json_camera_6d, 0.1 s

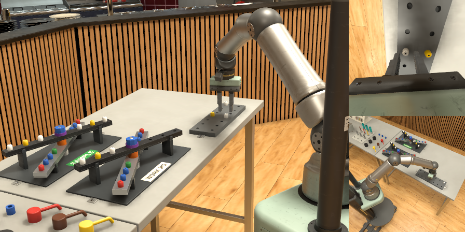R 193 -29 1791, 4 94 33, -96 -6 28, 30. Base. Camera 1422, -4 -94 -33
{"arm": {"position": [0.193, -0.029, 1.791], "rotation": [-0.285, 0.327, -0.901, -0.958, -0.059, 0.282], "gripper": 0.030}, "base": [0.000, 0.000, 0.000]}

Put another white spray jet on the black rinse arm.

{"arm": {"position": [0.193, -0.024, 1.792], "rotation": [-0.286, 0.327, -0.901, -0.958, -0.059, 0.282], "gripper": 0.030}, "base": [0.000, 0.000, 0.000]}
